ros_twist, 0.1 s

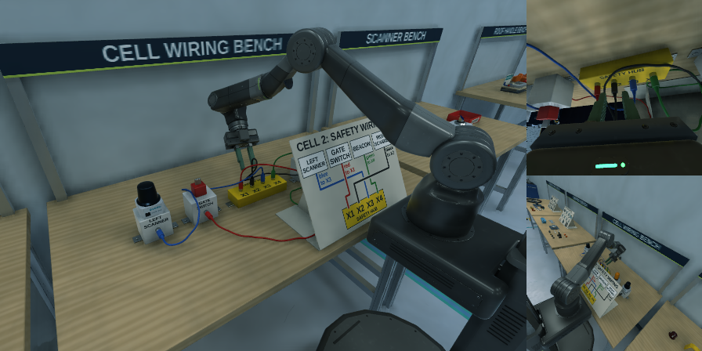R 575 243 96, -67 17 -72, -23 -97 -2, 27. Base. Camera -136 704 553, 69 -51 -51, -59 -81 2

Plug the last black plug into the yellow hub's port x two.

twist: {linear: {x: 0.088, y: -0.026, z: 0.211}, angular: {x: 0.00, y: -0.47, z: 0.00}}
gripper: {position: 0.035}
cmd_vel: {linear: {x: 0.000, y: 0.000}, angular: {z: 0.00}}
